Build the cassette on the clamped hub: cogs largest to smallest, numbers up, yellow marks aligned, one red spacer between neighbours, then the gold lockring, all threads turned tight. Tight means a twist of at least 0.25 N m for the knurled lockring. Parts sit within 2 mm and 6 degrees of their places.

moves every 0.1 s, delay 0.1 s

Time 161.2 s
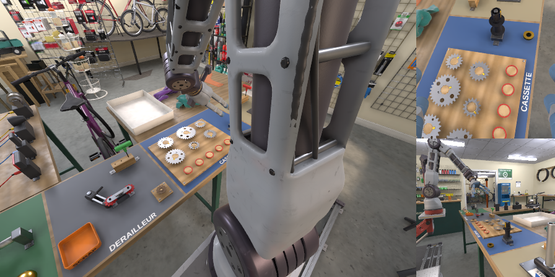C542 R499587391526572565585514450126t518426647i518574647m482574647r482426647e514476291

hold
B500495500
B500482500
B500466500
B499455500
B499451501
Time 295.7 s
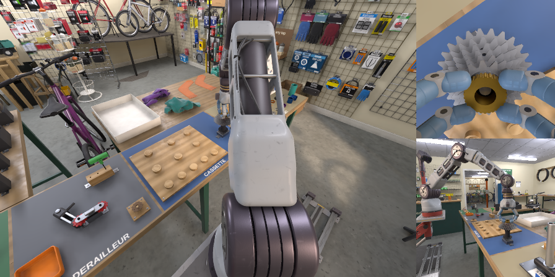C542 R522632438500600500523500403024t519480630i518520631m482518631r482481631e523518359

R499500501500499500500t500499500i500501500m500501500r500499500
R499501501500494500500
R500501500500476500500t500498500i500501500m500501500r500498500
R500500500500457500500t500498500i500501500m500502500r500498500
R500500500500448500500t500494500i500505500m500506500r500495500
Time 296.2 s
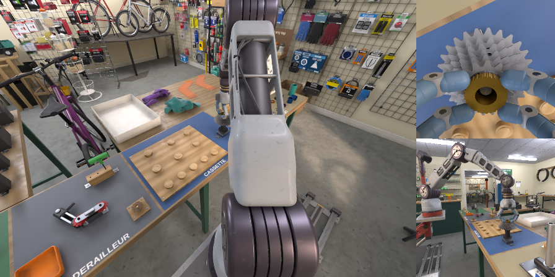C542 R522632438500600500555500416028t519478631i518522631m482520631r482480631e523518359

R500500501500445500500t500496500i500506500m500508500r500495500
R500500500500445500500t500498500i500504500m500505500
R500500500500445500500i500500499m500502500
R500499500500445500500
R500500500499445500500i500499500
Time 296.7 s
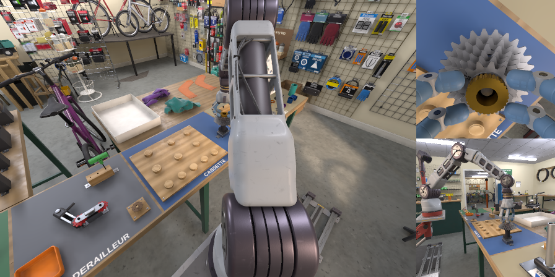C542 R522632438500600500600500505036t519474630i518526630m482526631r482475631e523518358

R500500500499445501500
R500500500500445501500
R500500500500445500500
R500500500500446500500
R500500500500446500500
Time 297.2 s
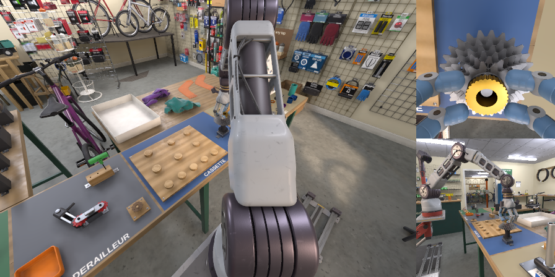C542 R522632438500600500547500588036t519474630i518526631m482526631r482475631e523518359

R501499500500445500500
R500500500499445500500
R500500500499445501500
R500500500500445501500
R500500500500445500500
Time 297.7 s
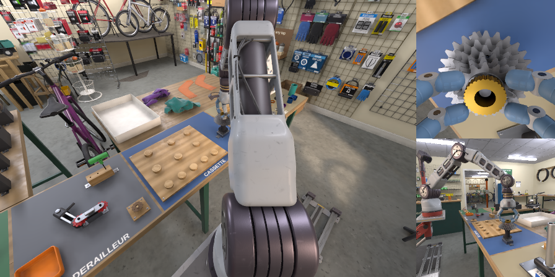C542 R522632438500600500448500585036t519474630i518526631m482526631r482475631e523518358

R500500500500445500500
R500500500500445500500
R500500500500445500500
R499500500499445500500
R500500500499445500500
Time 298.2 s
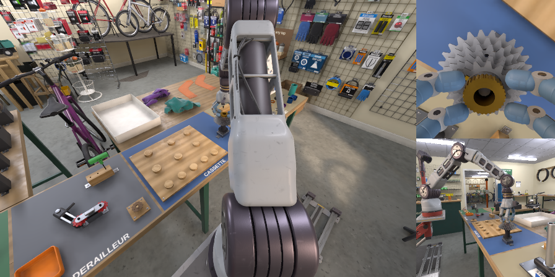C542 R522632438500600500400500498036t519474630i518526631m482526631r482475631e523518359

R500500500500446500500
R500500500500446501500
R500500500500450501500t500502501i500498500m500498500r500502500
R500500500500468500500t500505501i500495500m500495500r500506500
R500500500500487500500t500505500i500495500m500495500
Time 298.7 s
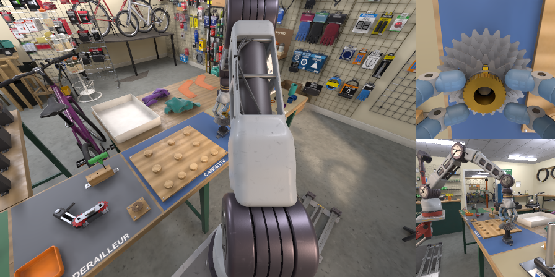C542 R522632438500600500440500420030t519477631i518523631m482523631r482478631e523518359

R500500500500499500500i500495500m500495500r500506500
R500500500500506500500t500498500i500495500m500495500
R500500500500523500500t500499499i500497499m500497499r500503498
R500500500500541499500t500502498i500495497m500495497r500506496
R500500500500551499500t500504497i500494496m500495496r500508495
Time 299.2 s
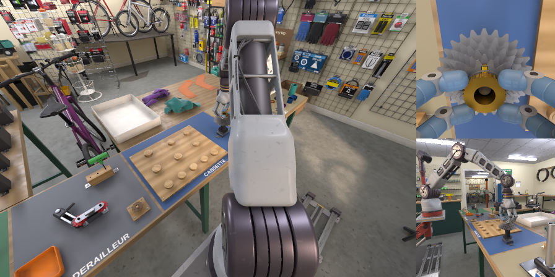C542 R522632438500600500412500452025t519478630i518519630m482517629r482481631e523518359

R500500500500554500500t500502499i500495497m500497498r500506497
R500500500500555500500t500503499i500494497m500496498r500508496
R500499499500555500500i500493496m500495497r500509495
R500499499500555500500t500504498i500491496m500494497r500510495
R499500499500555500500t500505498i500490495m500492496r500512494
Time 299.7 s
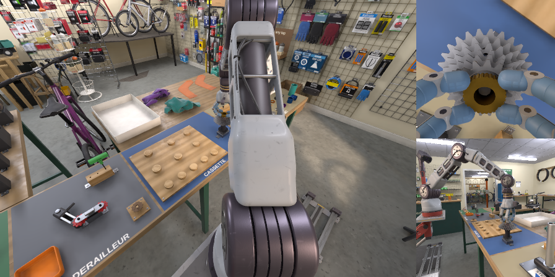C542 R522632438500600500409500542024t519479630i518519630m482518629r482481631e523519359

R499500499500555499500t500505497i500489494m500491495r500513493
R499499499500555499500
R499499499501555500500
R499499499501555500500m500491496
R498499499500555500500
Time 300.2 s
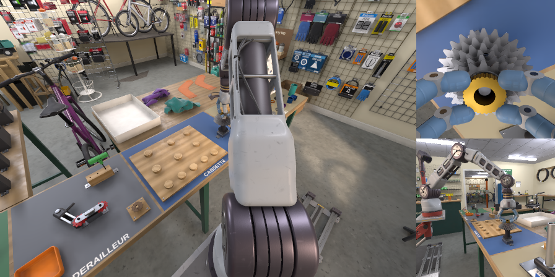C542 R522633438500600500490500599024t519479629i518519630m482518629r482481631e524519359

R498499499500555500500
R498499500500555500500
R498499500500555499500
R497499500500555499500
R497499500501555500500
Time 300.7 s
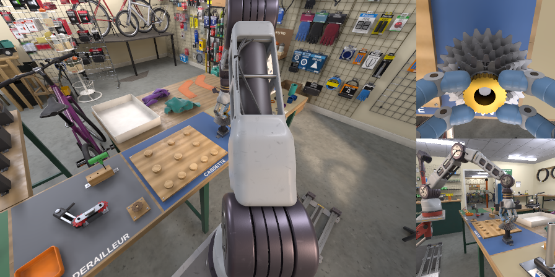C542 R522633438500600500586500550024t519480629i518520630m482518630r482481631e523519359

R498499501501555500500
R498499501500555500500t499504498
R498499501500555500500
R498499501500555500500m500490495
R498499501500555500500t500505498
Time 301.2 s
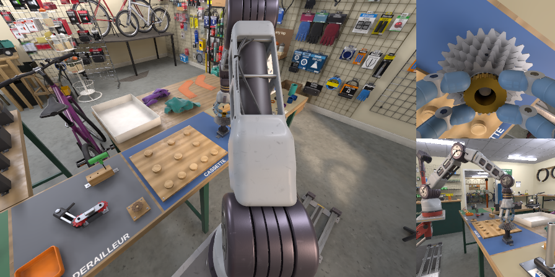C542 R522633438500600500587500451024t518479629i518520630m482518630r482481631e524518359

R498499501501555499500
R499499501501553499500
R499499501500547500500
R499499501500529500500
hold
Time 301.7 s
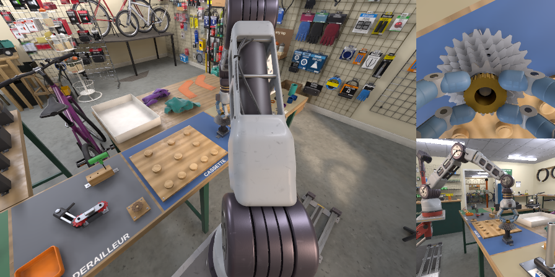C542 R522633438500600500529500404024t518479630i518520630m482518630r482481631e523518359

hold
R499499501500500500500
hold
Rt500503499i500491496m500492496r500509495
R499499501500500500500t500501500i500497499m500497499r500503499
Rt500499500i500501500m500501500r500499500
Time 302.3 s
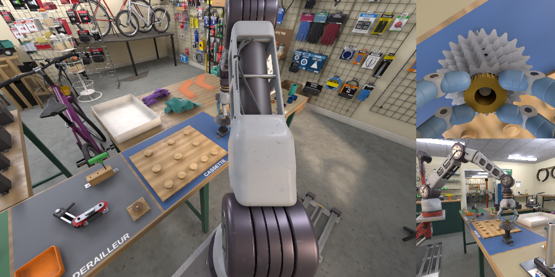C542 R522633438500600500528500404024t519479630i518520630m482518630r482481631e523519359

hold
R500500500501494500500t500498500i500501500m500501500r500498500
R500500500500476500500i500501500m500501500r500498500
R500500500500457500500t500497500i500503500m500503500r500496500
R500500500500447500500t500496500i500505500m500504500r500496500
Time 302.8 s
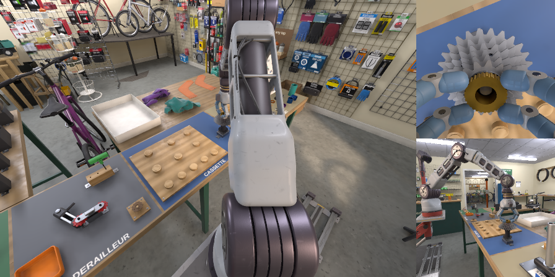C542 R522632438500600500567500426031t519476630i518523631m482521630r482478631e523518359

R500500500500445500500t500497500i500504499m500504500
R500500501500445500500i500502500m500503500r500497500
R500500500500445501500t500500501
R500500500499445501500
R500500500500446500500i500499500m500501501
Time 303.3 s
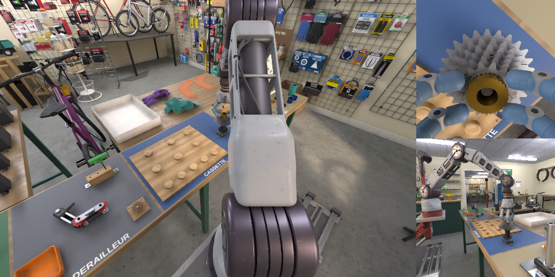C542 R522632438500600500598500520036t519474631i518526631m482524630r482475631e523518359

R500500500500446500500
R500499500500445500500
R500500500500445500500
R500500500500445500500
R500500500499445500500
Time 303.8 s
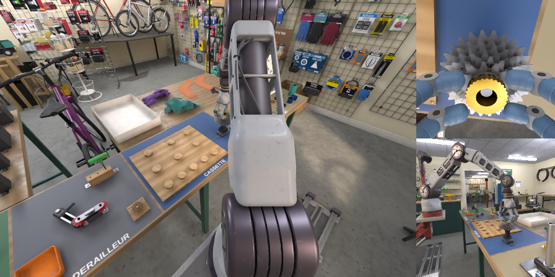C542 R522632438500600500532500595035t519474631i518525631m482525631r482474631e523518358

R500500500499445500500
R500500500500445501500
R500500500500445501500
R500500500500445500500
R500500500500445500500
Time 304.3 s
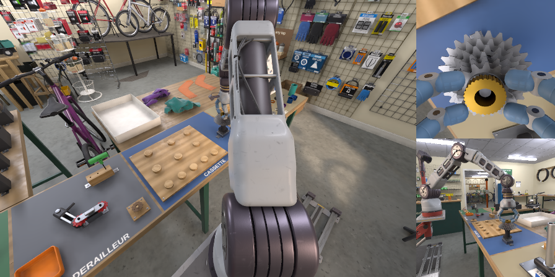C542 R522632438500600500443500582035t519474631i518525631m482525631r482474631e523518358

R500500500500446500500
R500500500499446500500
R500500500499445500500
R500500500500445500500
R500500500500445500500
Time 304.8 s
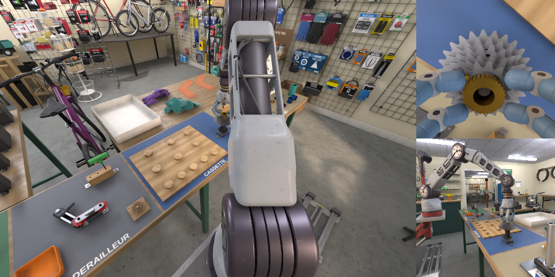C542 R522632438500600500400500493035t519474631i518525631m482525631r482474631e523518359

R500500500500445500500
R500500500500446501500
R500499500500450501500t500502500i500498500m500498500r500502500
R500500500500468500500t500505500i500495500m500495500r500505500
R500500500500487499500t500505500i500495500m500495500r500505500
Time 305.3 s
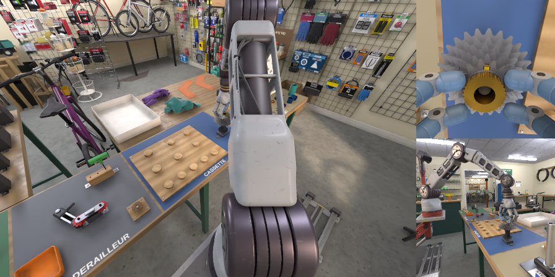C542 R522632438500600500443500418031t519476631i518524631m482523631r482476631e523518358

R500500500500498500500i500495500m500495500r500505500
R500500500500506500500t500498500i500499500m500499500r500501500
R500500500500524500500t500500499i500497498m500497498r500503498
R500500500500541500500t500503498i500494497m500494497r500506497
R500500500500551500500t500503498m500495497r500505497
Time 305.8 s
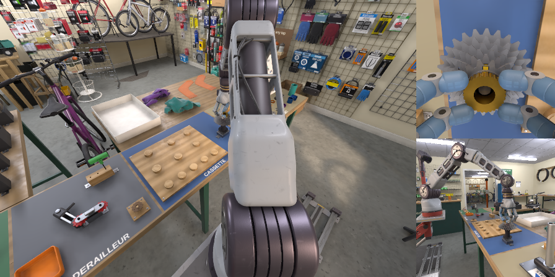C542 R522632438500600500420500440025t519478630i518519630m482518629r482481630e523518358

R500500500500554500500t500503498m500495498r500506497
R500500500500555500500i500493496m500494497r500507496
R500500500500555500500t500504498i500492496m500493497r500509496
R500500499500555500500t500505498i500491496m500492496r500510495
R500500499500555499500t500506497i500490495m500491495r500511494
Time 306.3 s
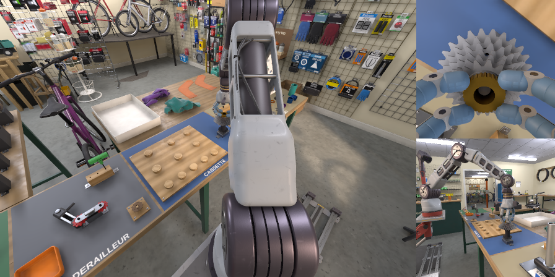C542 R522632438500600500407500537024t519479630i518519630m482517629r482480630e523518359

R500500499500555499500
R499500499500555500500
R499500499500555500500
R499500499500555500500
R499500499500555500500
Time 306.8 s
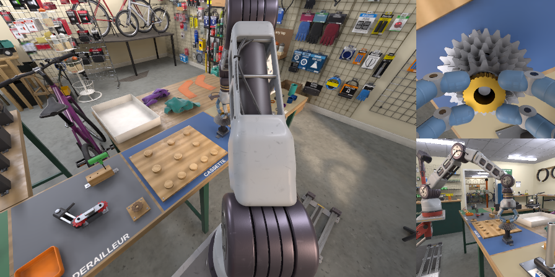C542 R522632438500600500485500599024t519479630i518519630m482518629r482481630e524519359

R498500499500555500500
R498500499500555499500
R498500499500555499500
R498500500500555500500
R497500500500555500500
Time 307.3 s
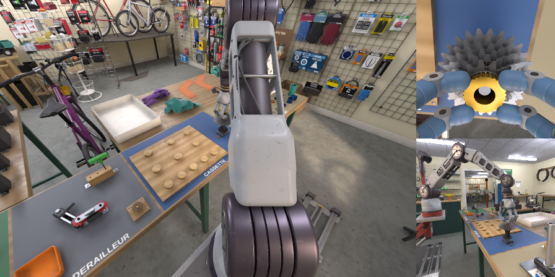C542 R522632438500600500584501555024t519479629i518519629m482518629r482481630e524519359

R497500500500555499500
R497500501500555499500
R498500501501555500500
R498500501501555500500
R498500501500555500500
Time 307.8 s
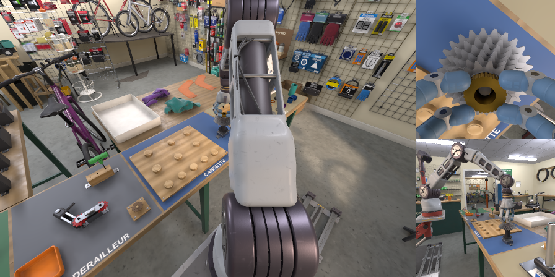C542 R522632438500600500589500455024t519479629i518520630m482518629r482481630e524518358

R498500501500554500500
R498500501500552500500
R499500501500547500500
R499500501500529500500
R499500501500511500500
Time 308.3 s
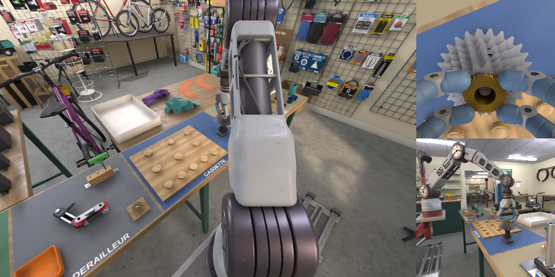C542 R522632438500600500535500407024t519479629i518520630m482518629r482481630e524518359

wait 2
Rt500503498i500491496m500492496r500508496
R499500501500500500500t500501500i500497499m500497499r500503499
R499500501500499500500t500499500i500501500m500501500r500499500
R499500501500494500500
R499500501500476500500t500498500i500501500m500501500r500498500
R500500500500457500500t500498500i500501500m500502500r500498500
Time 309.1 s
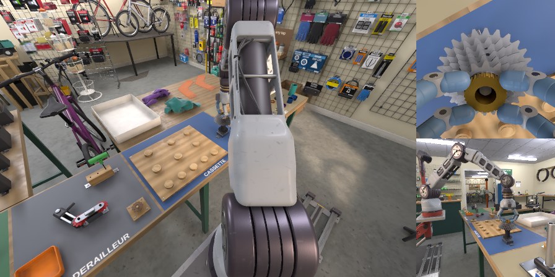C542 R522632438500600500541500409027t519479629i518521630m482519629r482480630e523519359

R500500500500447500500t500497500i500503500m500504500r500497500
R500500501500445500500t500497500i500504500m500505500r500496500
R500500500500445501500i500503500
R500500500500445501500i500501500
R500500500500446500500t500499501m500501501
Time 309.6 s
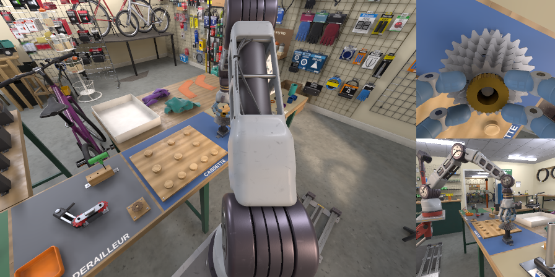C542 R522632438500600500600500495034t519475629i518525630m482524629r482476630e523518359

R500500500500446500500m500501501r500499500
R501500500500445500500m500501501r500499501
R501500500500445500500
R500500500499445501500
R500500500499445501500
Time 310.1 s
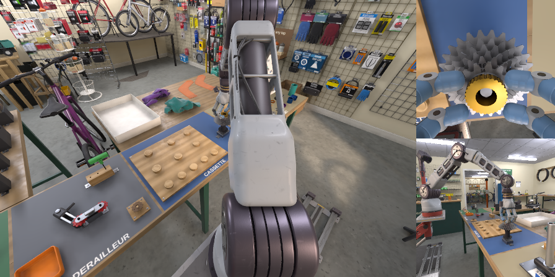C542 R522632438500600500564500577035t519474630i518525630m482525630r482475631e523518359

R500500500500445500500
R500500500500445500500
R500500500500445500500
R500500500500445501500
R500500500500445501500
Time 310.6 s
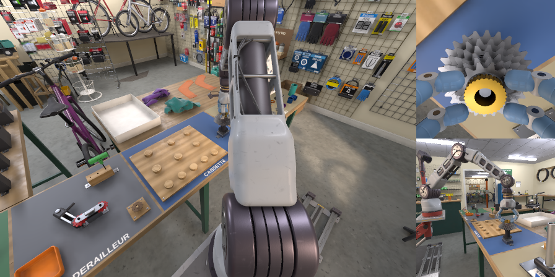C542 R522632438500600500456500590035t519474630i518525630m482525631r482475631e523518359

R500500500500446500500
R500500500500446500500
R500500500500445500500
R500500500500445500500
R499500500500445500500
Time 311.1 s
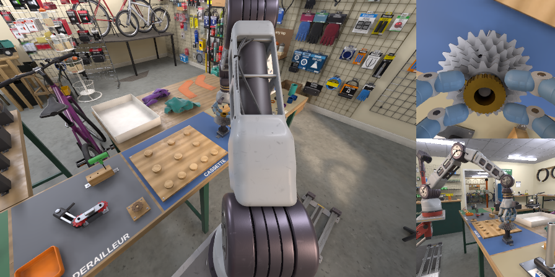C542 R522632438500600500402500519035t519474630i518525630m482525631r482475631e523518358

R500500500499445500500
R500500500499445500500
R500500500500446500500
R500500500500450500500t500502500i500499500m500498500r500502500
R500500500500468500500t500506500i500496501m500495500r500505500
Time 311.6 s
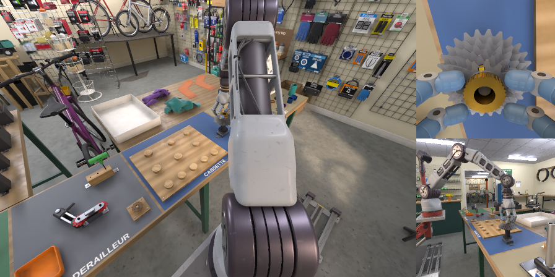C542 R522632438500600500433500426035t519474630i518525630m482525631r482475631e523518359

R500500500500487500500r500505500
R500500500500499500500i500495500m500495500r500505500
R500500500500506500500t500497500i500495500m500496500r500505500
R500500500500523500500t500499499i500498499m500499499r500502499
R500500500500541500500t500502498i500496497m500496497r500504497
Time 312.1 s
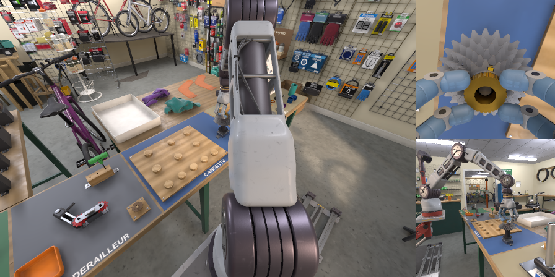C542 R522632438500600500436500423026t519477630i518520631m482518630r482481631e523518359

R500500500500551500500t500504498i500494496m500494497r500506496
R500500500500554500500t500504498i500493496m500494497r500508496
R500500500500555500500t500504498i500492496m500493497r500509495
R500500499500555499500t500505498i500490495m500492496r500510495
R500500499500555499500t500506498i500489495m500491496r500512494
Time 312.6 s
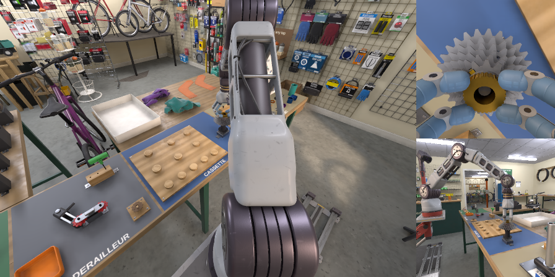C542 R522633438500600500400500502024t519479629i518519630m482517629r482481630e523519359

R500500499500555500500
R500500499500555500500
R499500499500555500500
R499500499500555499500
R499500499500555499500
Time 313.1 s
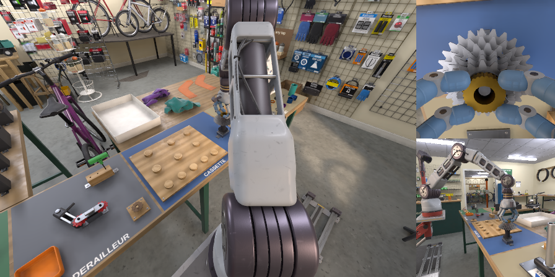C542 R522633438500600500460500592024t519479629i518519630m482517629r482481631e523519359

R498500499501555500500
R498500499501555500500
R498500499500555500500
R498500500500555499500
R497500500500555499500
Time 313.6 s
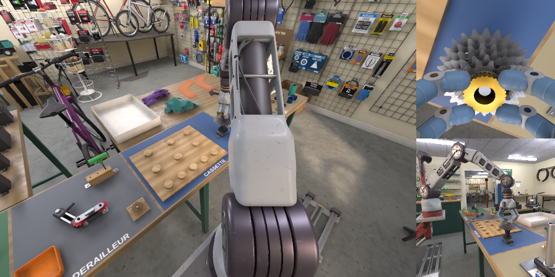C542 R522633438500600500550500587024t519479629i518519630m482518629r482481631e524519359

R497500500500555500500
R497500501500555500500
R498500501500555499500
R498500501500555499500
R498500501501555500500
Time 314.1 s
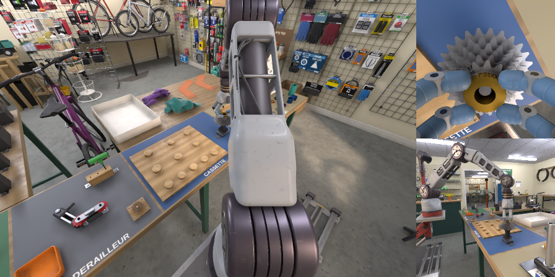C542 R522633438500600500600500501024t519480629i518520630m482518630r482481631e524519359

R498500501501555500500
R498500501500554500500m500490495
R498500501500552500500
R499500501500548500500
R499500501500530500500
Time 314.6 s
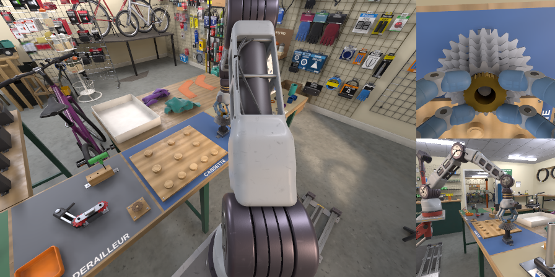C542 R522633438500600500547500412024t519480629i518520630m482518630r482481631e523518359

hold
hold
hold
R499500501500500500500t500502499i500494498m500495498r500506497
Rt500499500i500499500m500499500r500501500
Ri500501500m500501500r500499500
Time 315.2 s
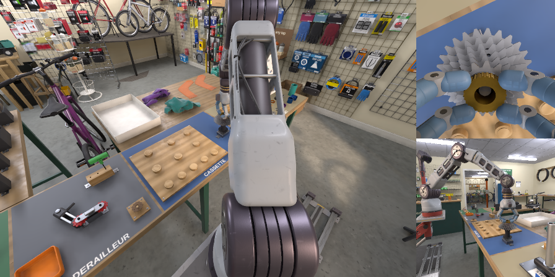C542 R522633438500600500538500407024t519480629i518520630m482518630r482481631e523518359

R500500501500495500500
R500500501500479500500t500498500i500501500m500502500r500498500
R500500501500462500500i500502500r500498500
R500500500500452500500t500496500i500505500m500505500r500495500
R500500500500447500500m500505500
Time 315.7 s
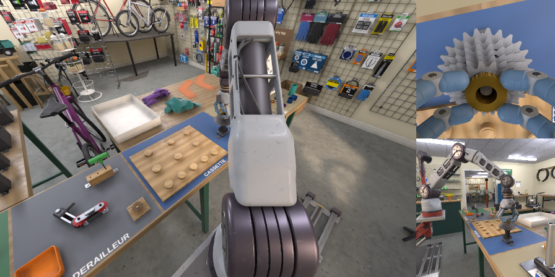C542 R522633438500600500577500436030t519477629i518523631m482521630r482479631e523518359

R500500500500445501500i500503499
R500500500500445501500t500499501i500501500r500498500
R500500500500445500500m500501501
R500500500500445500500m500501501
R500500500500445500500t499500500
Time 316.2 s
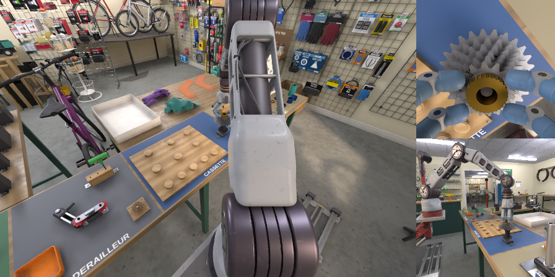C542 R522633438500600500597500525036t519474630i518526631m482525630r482475631e523518359

R500500500500446500500
R500500500499445500500
R500500500499445500500
R500500500500445501500
R500500500500445501500
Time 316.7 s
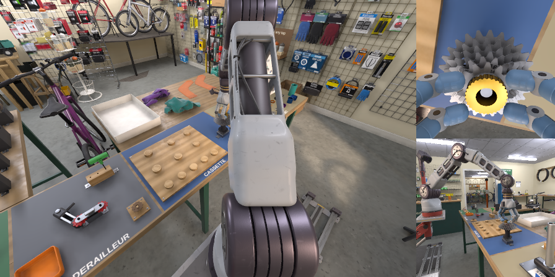C542 R522633438500600500528500596036t518474630i518526631m482525631r482475631e523518359

R500500500500445500500
R500500500500445500500
R500500500500445500500
R500500501499445500500
R500500500499445500500
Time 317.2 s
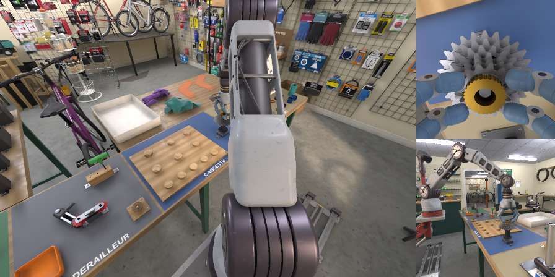C542 R522633438500600500424500565036t518474630i518526631m482525631r482475631e523519359

R500500500500446500500
R500500500500446500500
R500500500500445500500
R500500500500445501500
R500500500499445501500
